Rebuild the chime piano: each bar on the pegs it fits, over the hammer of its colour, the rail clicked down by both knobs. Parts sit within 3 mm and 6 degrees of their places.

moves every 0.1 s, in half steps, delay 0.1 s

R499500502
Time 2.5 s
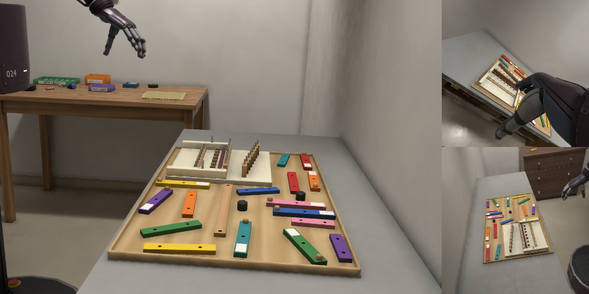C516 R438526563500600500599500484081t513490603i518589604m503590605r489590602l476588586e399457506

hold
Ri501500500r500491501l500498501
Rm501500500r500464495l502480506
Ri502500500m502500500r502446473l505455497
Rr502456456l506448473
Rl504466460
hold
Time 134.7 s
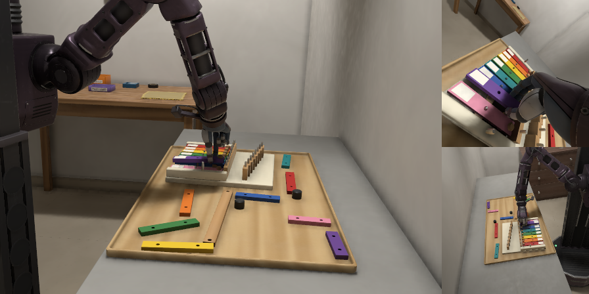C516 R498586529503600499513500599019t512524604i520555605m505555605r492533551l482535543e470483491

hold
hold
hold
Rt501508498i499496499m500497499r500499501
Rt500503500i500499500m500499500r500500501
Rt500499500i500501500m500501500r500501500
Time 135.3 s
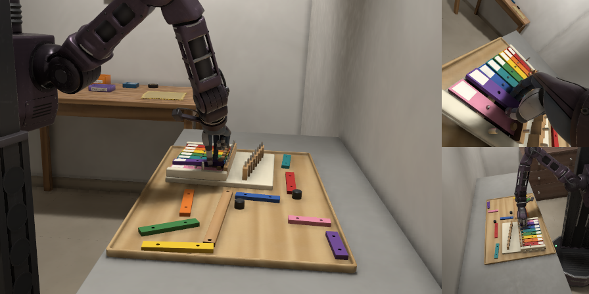C516 R498587529503600499513501599019t512524604i520555605m505555605r492532551l482535543e471484491

Rt500497500i500503500m500503500r500501499
Rt500495500i500505500m500505500
hold
Ri500503500r500500502l500499503
hold
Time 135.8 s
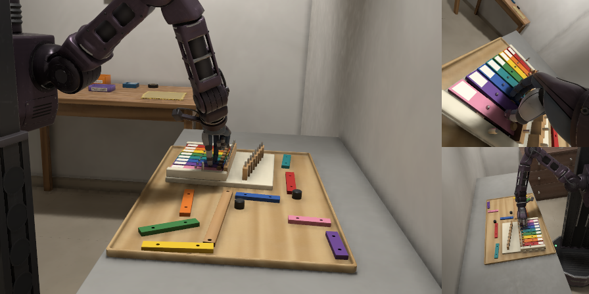C516 R498587529503600499513501599028t512519605i520560605m505560605r492533551l482535543e471484491

Rt501499500i500501500m500501500l501498505
Rr500500502l500500503
R499496502
R499470502l500500501
R500444500500502500500r500501502l501499502
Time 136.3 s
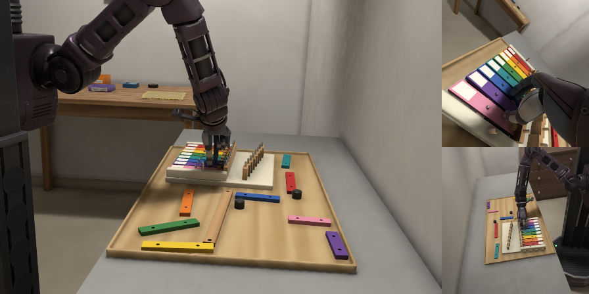C516 R498587529503600499513501599031t513517605i520561605m505561605r492533554l482534548e471484491

R503440492500512500500
R511456483500526500500l500500501
R525478469500546500500l500500501
R537492456500564500500
R542498449500574500500
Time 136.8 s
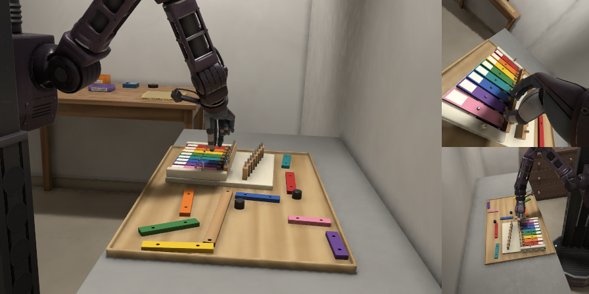C516 R500577527503600499525500597031t513517605i520561605m505562605r492534555l482533549e463475493

R544500448500576500500
R537500453500570500500
R531500458500562500500e462576376
R529500459500560500500e468588388
R539498454500566500500e482582420
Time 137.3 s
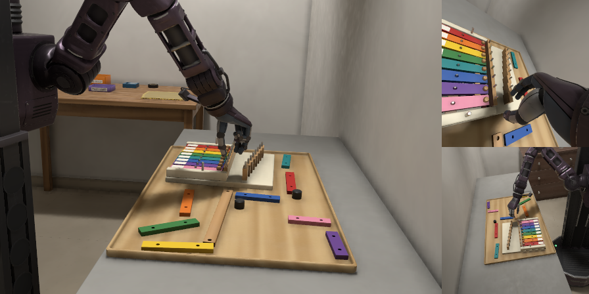C516 R511576513501600498579500562031t513517605i520561605m505562605r492534556l482533550e455484472

R543498452500574500500e495564451
R544498451498578499500
R544498451498578499500
R545498449498576499500
R544500451498576499500
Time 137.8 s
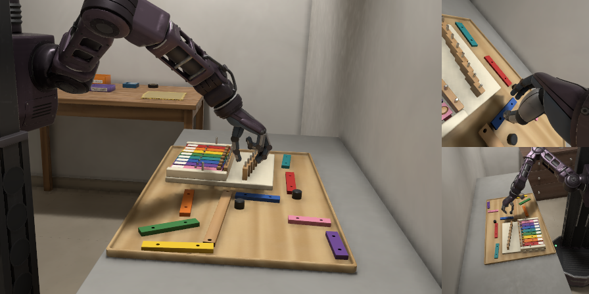C516 R521576500499600499600501504031t513517605i520561605m505562605r492534556l482533550e454499460

R544500448498576499500
R544498448498576499500
R542498449498576499500
R541498451500576497500
R542498449500576497500e551508545
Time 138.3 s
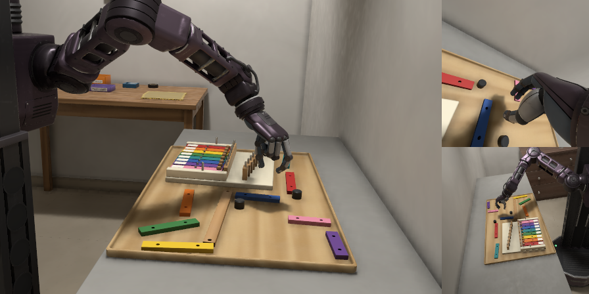C516 R532576487499600500581501441031t513517605i520561605m505562605r492534556l482533550e464501465

R542498449498576499500e556496562
R542500449498576499500e560496575
R544500451498576499500e564510578
R542506449498574499500e565532576
R539520454498568499500e564556571
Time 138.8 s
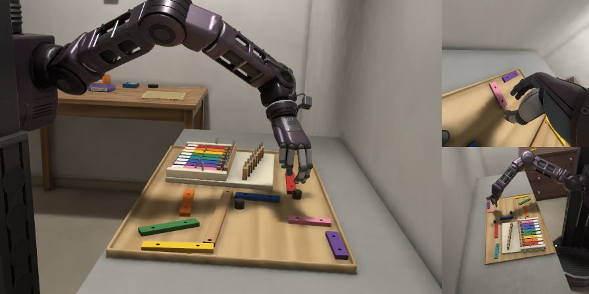C516 R543577474499600500527500404031t513517605i520561605m505562605r492534556l482533550e477502480

R529550467500552497500e556574559
R517566478500534497500e541576542
R506560489
R500540497
R499520502
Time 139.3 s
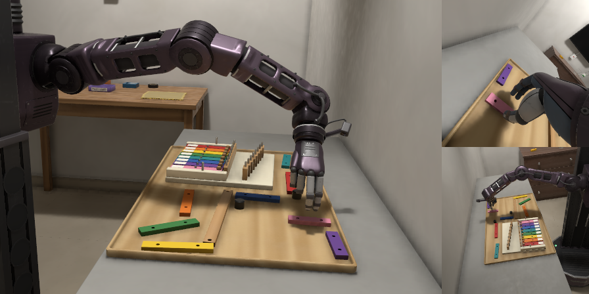C516 R549587466499600500488500401031t513517605i520561605m505562605r492534556l482533550e489517492

R499506502
hold
hold
R496506502
R496516502
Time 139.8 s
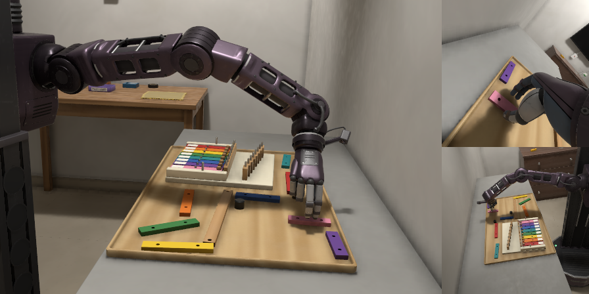C516 R550591466500600500488500401031t513517605i520561605m505562605r492534556l482533550e489519492

R498522503
R499522502
R497514500
hold
hold
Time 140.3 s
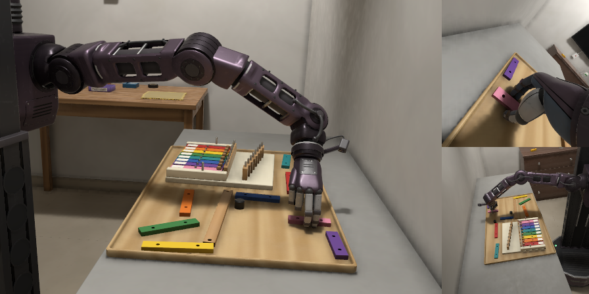C516 R549596465500600500488500401031t513517605i520561605m505562605r492534556l482533550e490522493

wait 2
Rt500505500i500495500m500495500
hold
Rt500505500i500495500m500495500
Rt500505500i500495500m500495500
Rt500504500i500495500m500495500
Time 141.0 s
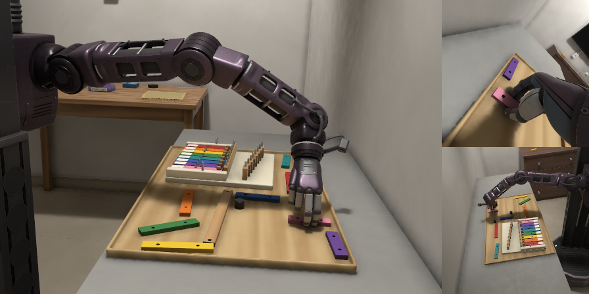C516 R549596465500600500488500401022t513522605i520556605m505556605r492534556l482533550e490522493

Rt500499500i500494500m500495500
Rt500504499i500498499m500499499
Rt501510497i500498498m500498498r500500498l500500498
R498494503t501514496i499498498m500498498
R495470506t501512497i499496499r500500497l501500498
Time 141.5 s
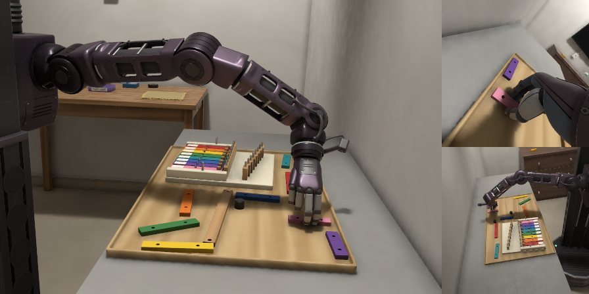C516 R549596465500600500488500401018t513523604i520554605m505554605r492534555l482533549e490522493

R489442514i499494499m500495499l501500498
R471416541t501509498r500500498e479416504
R452408571m500494498r500500498l500500498e472388526
R433428598r499500498l500500498e471386551
R425462612e474410556
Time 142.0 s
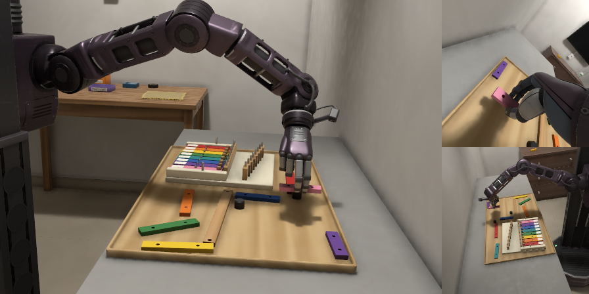C516 R545581473500600500488500401018t513524604i520554605m505554605r492534552l483533547e486505494

R423488615t501511497r500500498l500500498e479438550
R423496618e481454546
R421500616e483458560
R423500615r500501498l500501499e485464564
R427502606
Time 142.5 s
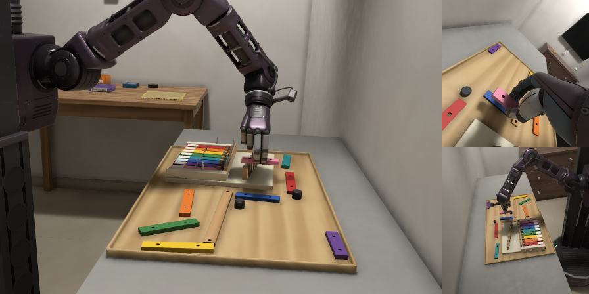C516 R524576504501600499488499401018t513524604i520554605m505554605r492534549l482533544e480488508

R437502593
R457504561
R478508528
R491514511r499501499l500501499
R498520503
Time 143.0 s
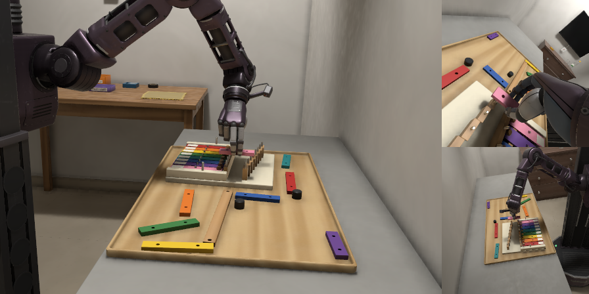C516 R514577519500600499488499401018t513524604i520554605m505554605r492535548l482534543e478484518

R499514502
hold
R497500500
hold
hold
Rr500500502
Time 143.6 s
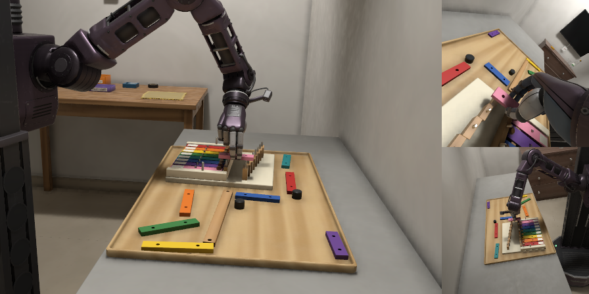C516 R513580520500600500488500401018t513524604i520554605m505554605r491535547l482535543e480486518

hold
hold
Rr500499502
Rr500499501
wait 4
R497502500
R497506500
R498510499
R500512500
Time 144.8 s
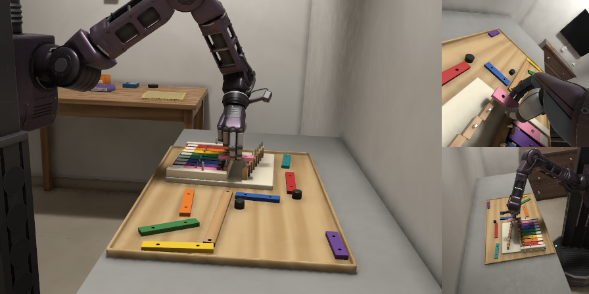C516 R513581520500600500488500401018t513524604i520554605m505554605r491534550l482535543e480486518

R499512502
R497512500
R497510500
R498510499
hold
